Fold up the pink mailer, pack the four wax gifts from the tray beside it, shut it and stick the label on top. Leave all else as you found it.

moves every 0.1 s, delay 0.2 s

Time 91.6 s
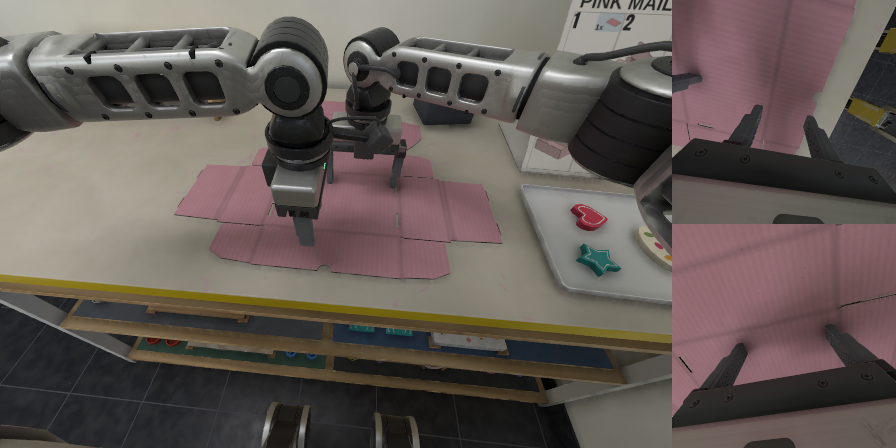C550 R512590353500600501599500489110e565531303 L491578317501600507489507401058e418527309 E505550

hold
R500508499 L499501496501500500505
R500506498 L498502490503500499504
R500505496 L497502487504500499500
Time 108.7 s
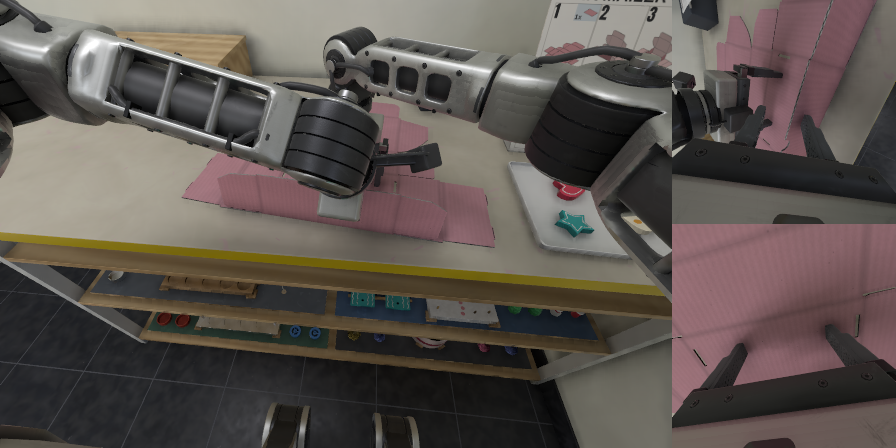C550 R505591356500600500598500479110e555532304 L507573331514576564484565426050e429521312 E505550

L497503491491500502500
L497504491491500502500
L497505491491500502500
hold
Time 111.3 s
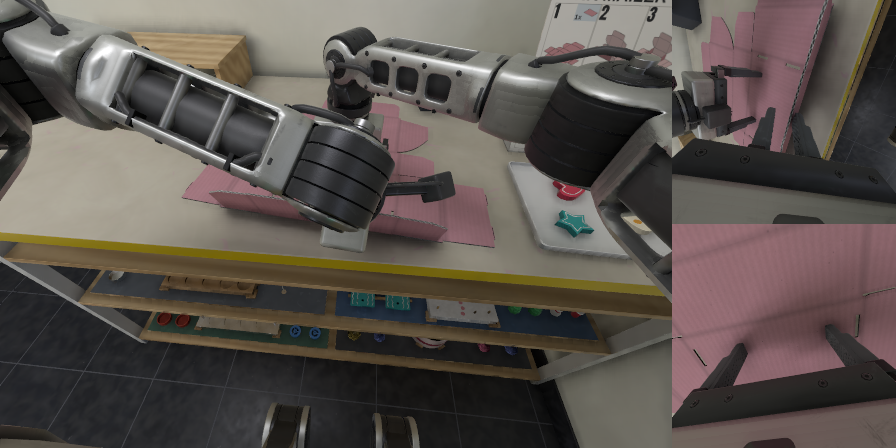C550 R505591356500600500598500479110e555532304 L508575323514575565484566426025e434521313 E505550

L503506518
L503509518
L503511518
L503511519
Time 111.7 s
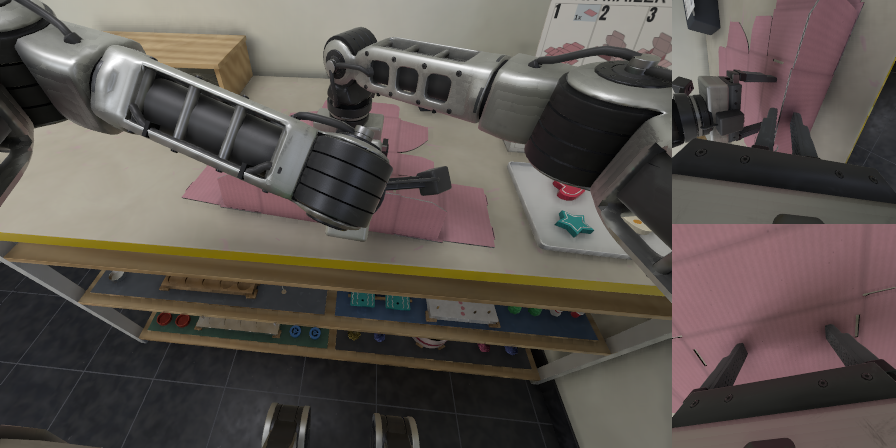C550 R505591356500600500598500479110e555532304 L509575330515571569485571431020e434522313 E505550

L503510519e501502500
L502509516
L502509512
L501510511
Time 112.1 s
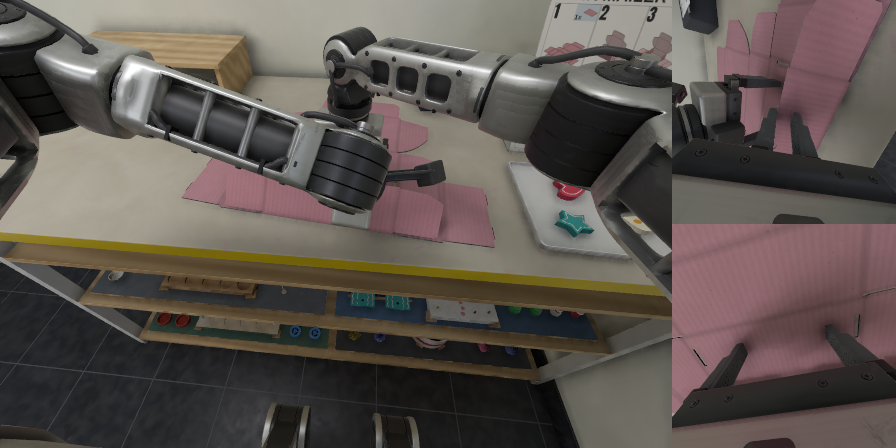C550 R506590356500600501598500479110e555531304 L511579337515571569485570431021e434523313 E505550

L501512510
hold
hold
hold
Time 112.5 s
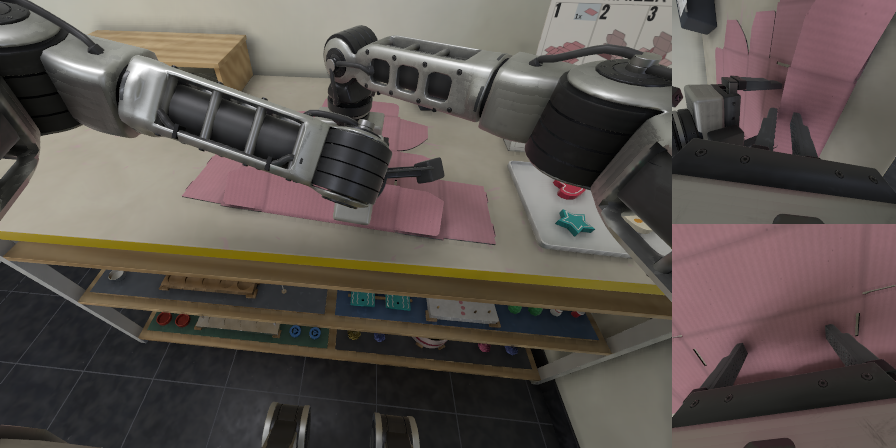C550 R506590356500600501598500479110e555532304 L511580339515571569485570431020e434524313 E505550

hold
L500508507
hold
hold
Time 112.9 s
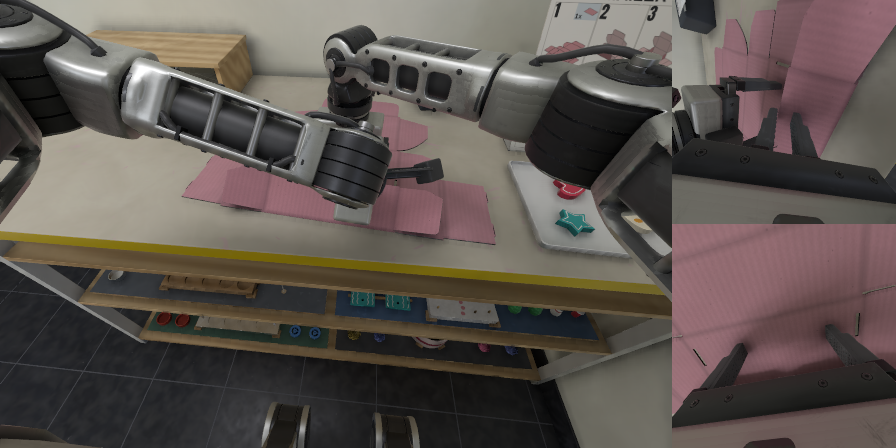C550 R506590356500600501598500479110e555531304 L511580339515571569485570431020e434524313 E505550

hold
hold
hold
hold
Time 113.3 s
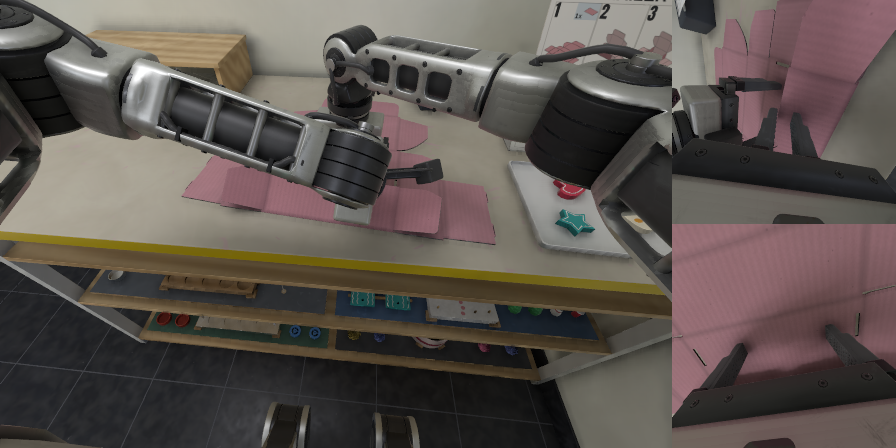C550 R506590356500600501598500479110e555531304 L511581339515571569485570431020e434524313 E505550

L500506505
L500501503
L499496500501500500505
L498493494
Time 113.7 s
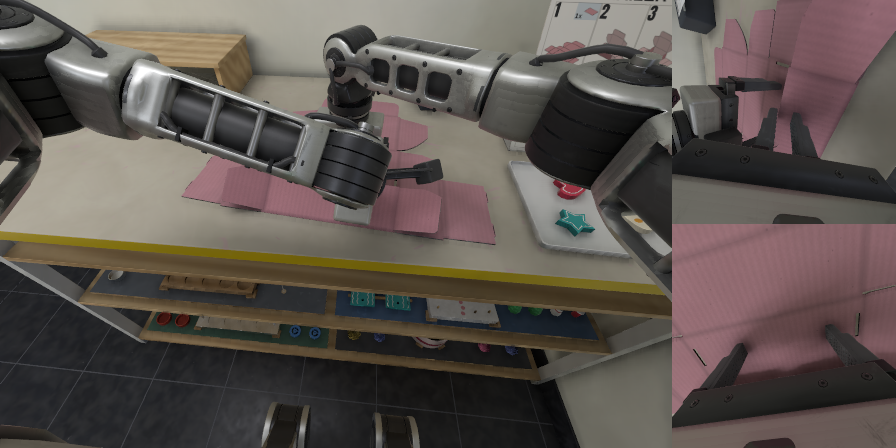C550 R506590356500600501598500479110e555531304 L511580339515571569485570430020e434524313 E505550

L497492489500500499513
L497492487497500500500
L497490488494500501510
L498490489491500502500
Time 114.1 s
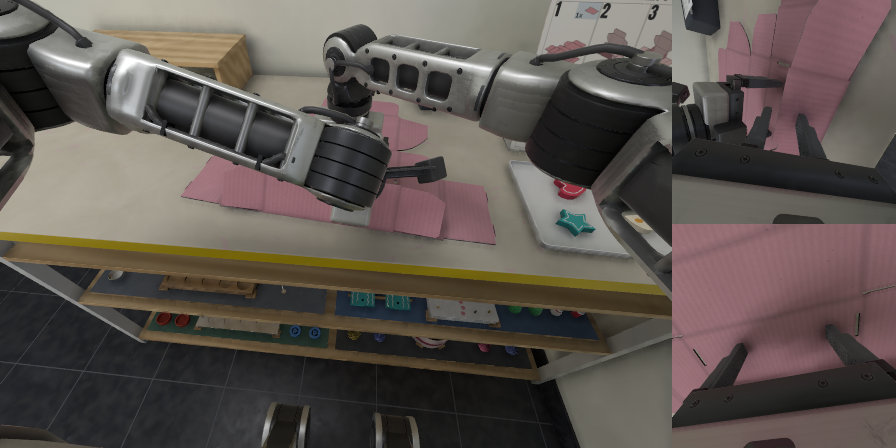C550 R505590356500600500598500479110e555531304 L510576334515572568485570430035e433522313 E505550

L498493489489500502505
L498497488489500503500
L497500488489500503500
L497503488489500502500
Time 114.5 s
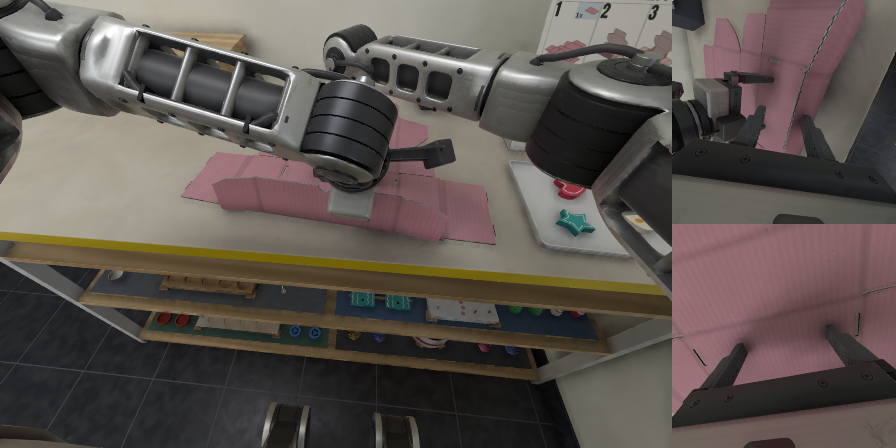C550 R505590356500600500598500479110e555531304 L509573329512581557483558421050e432519312 E505550

L497505490491500502500
L498504494494500501500
L500502498
hold
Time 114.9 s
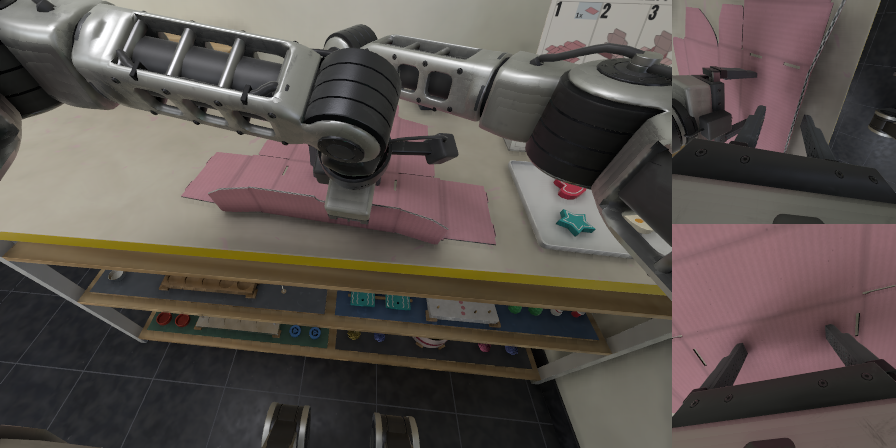C550 R505590356500600500598500479110e555531304 L508574325510588547481548414050e432520312 E505550

hold
R501501501499501500493
R502492504
R505480507500500500493
R506471507
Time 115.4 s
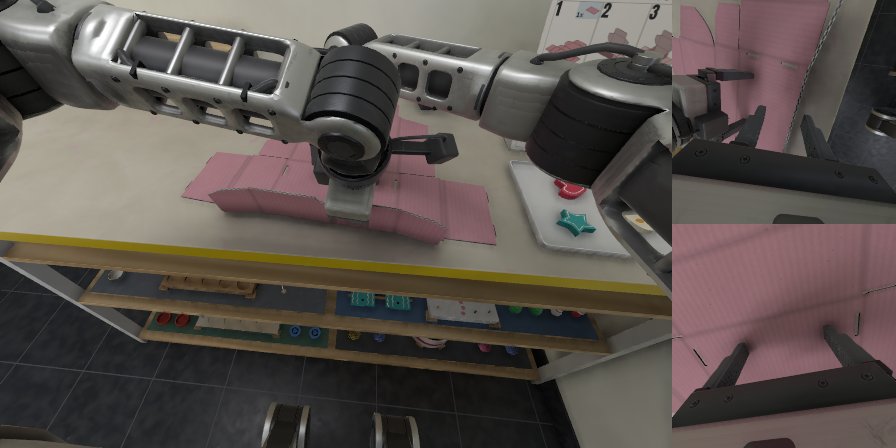C550 R506589356500600500598500479103e555531303 L508574324510588546482547414050e432520312 E505550

R507469507500500500493
R508470507 L500501500500500500496
R508474506500500500493 L500503499498500501500
R508479505501501500500 L500505497495500501496
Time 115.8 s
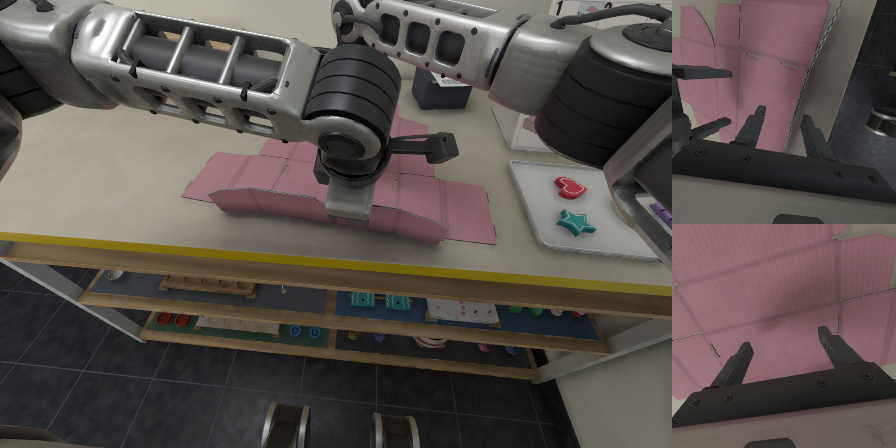C550 R509578359500600500598500479091e554526303 L508574324510588546482547414050e432520312 E505550

R506487504502507501495 L500506496493499501500
R504494504503514503493 L500507496493499501496
R503496504504516505500 L500508497493500502500
R504496503504517505500 L500509498493500502496
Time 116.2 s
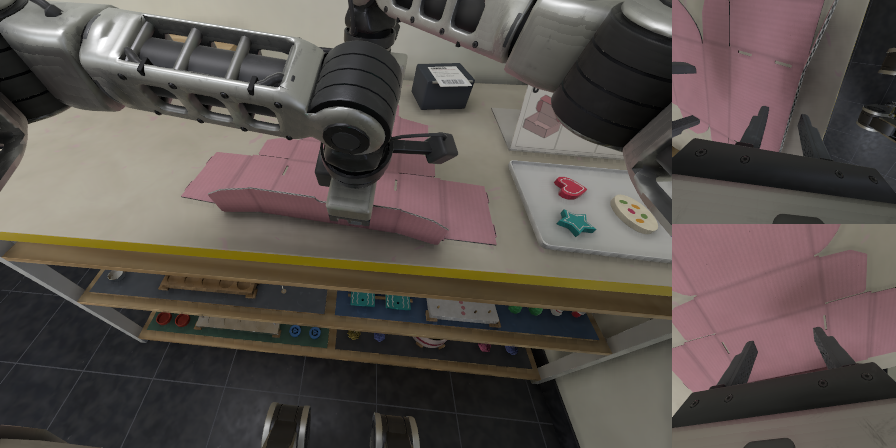C550 R512570361498600502595503469077e557521303 L508577323508592538482539410038e432521312 E505550

R504496503503517505500 L500508499493500501500
R504496503503516506497 L500508499493500501496
R505495503503516506500 L499507499493500501500e501501500
R506495503502517506500 L500505499494500501493
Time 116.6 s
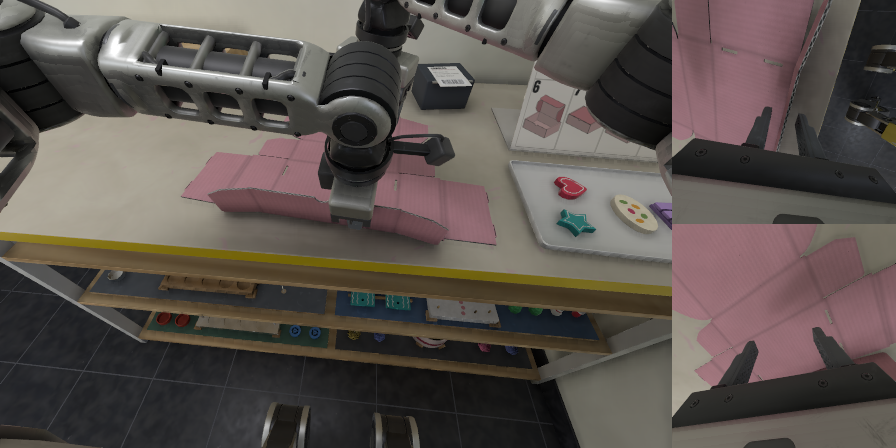C550 R513568362491599509584512447074e564521302 L508580322506596528481528406030e433524312 E505550

R505495503502516506500 L500503500497500501500
R505495504502516506500 L500501500499500501493
R506495504502516507500
R506494504502516507496 L500500500500500500494
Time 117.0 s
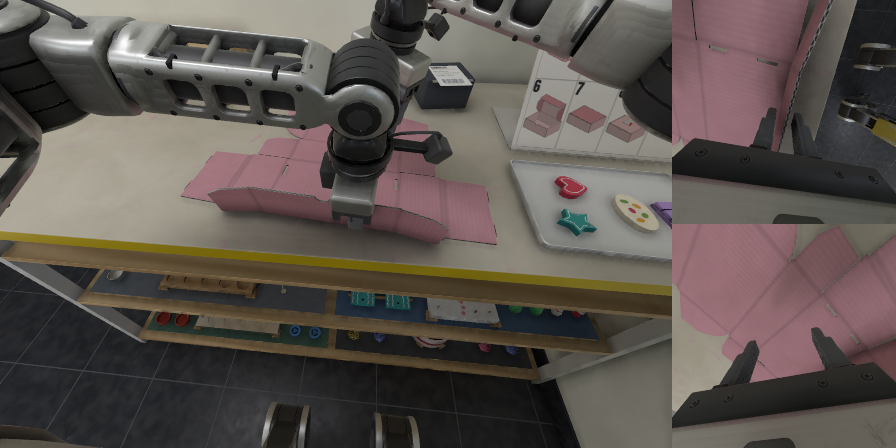C550 R516565364486598516567521429074e570520301 L508581322505597522480523405016e434523312 E505550

R507495503501516507500
R507495503501516507500 L500501500500500500497
R508496504501516508500
R508496504500515508500 L500500500500500500497
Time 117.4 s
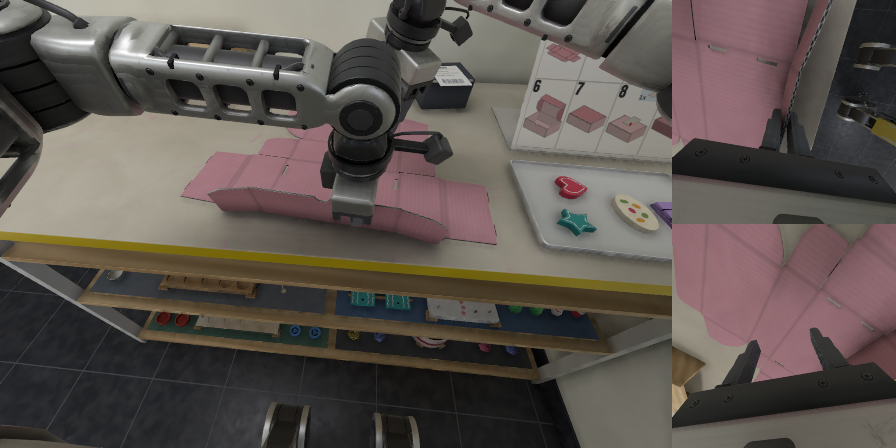C550 R518563365480596521548528417070e575520300 L508581322505597522480523405004e434523312 E505550

R508496504500515508500
R509495504500515508496 L499501500
R509495504500515509500
R509496504500515509495
